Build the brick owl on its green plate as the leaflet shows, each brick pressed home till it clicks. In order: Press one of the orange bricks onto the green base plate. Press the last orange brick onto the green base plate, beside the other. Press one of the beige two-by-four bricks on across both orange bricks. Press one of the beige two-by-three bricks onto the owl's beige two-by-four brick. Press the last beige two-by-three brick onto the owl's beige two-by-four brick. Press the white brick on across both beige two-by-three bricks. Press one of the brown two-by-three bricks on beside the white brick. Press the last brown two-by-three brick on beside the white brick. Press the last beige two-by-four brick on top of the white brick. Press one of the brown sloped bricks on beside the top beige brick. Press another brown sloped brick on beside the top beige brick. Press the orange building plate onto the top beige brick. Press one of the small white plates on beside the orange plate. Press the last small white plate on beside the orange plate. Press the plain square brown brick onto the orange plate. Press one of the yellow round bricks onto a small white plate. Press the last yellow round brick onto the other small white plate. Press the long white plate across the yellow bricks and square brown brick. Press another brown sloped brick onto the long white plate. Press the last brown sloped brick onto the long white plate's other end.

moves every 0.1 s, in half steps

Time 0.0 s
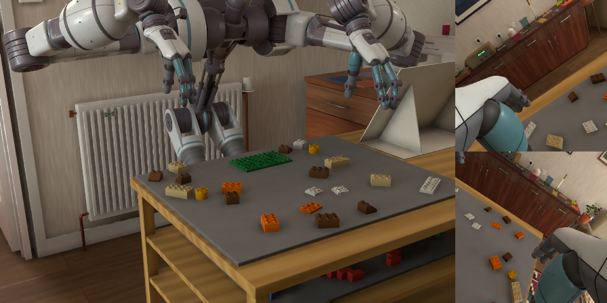C519 R465576589501600501547500412119t521486652i530630654m506630655e350554653 L586579588501600499452501588119t522514652i530370654m506370654e641566697

hold
Li499500500m500502500
Li497500500m500524498
Li494500500m500553482
Li493500499m502567454
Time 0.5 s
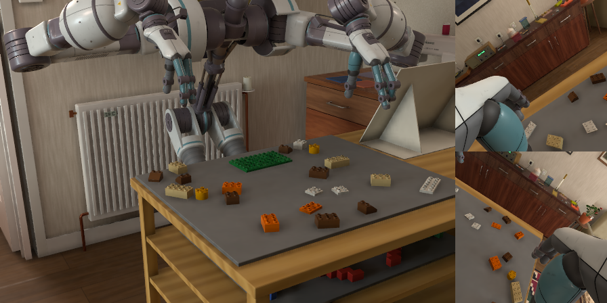C519 R465576589501600501547500412119t521486652i530630654m506630655e350554653 L585579588501600499452501588103t522514652i526371653m506409646e641566697

Lm503550448
Lm502523462
Lm501506484
Lm500502492
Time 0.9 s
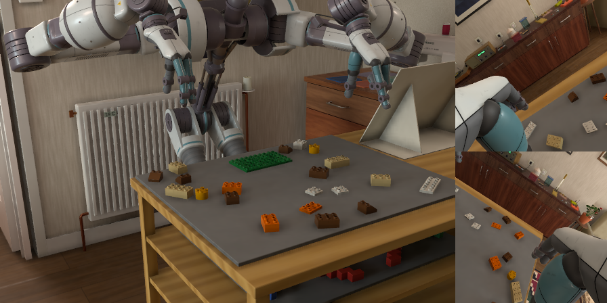C519 R465576589501600501547500412119t521486652i530630654m506630655e350554653 L585579588501600499452501588084t522514652i522374654m508445599e641566697

Lm500501494
Ri499500500m500498500
Ri497500500m500476498
Ri494500500m501446482
